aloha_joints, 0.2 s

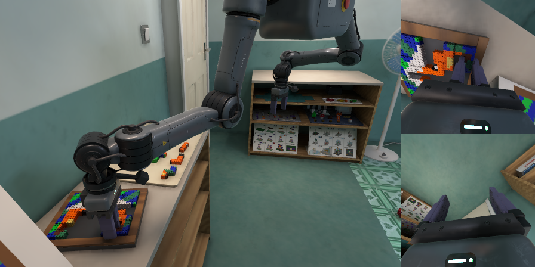R joints -18 43 0 107 -82 -50 96, 267 -379 29, 0 0 -100, 0 100 0, 94. L joints 1 10 91 83 -29 -93 -13, 81 686 34, 0 0 -100, -75 66 0, 19. Torso joints 502. Base. Camera -403 839 481, 67 -62 -40, -69 -72 -2
[0.024, 0.166, 1.581, 1.455, -0.499, -1.626, -0.235, 0.21, -0.307, 0.743, -0.006, 1.868, -1.436, -0.865, 1.673, 1.00, 0.502, 0.000, 0.000, 0.000]

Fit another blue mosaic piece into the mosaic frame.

[0.023, 0.168, 1.579, 1.452, -0.498, -1.625, -0.234, 0.37, -0.307, 0.743, -0.006, 1.868, -1.437, -0.865, 1.673, 1.00, 0.502, 0.000, 0.000, 0.000]
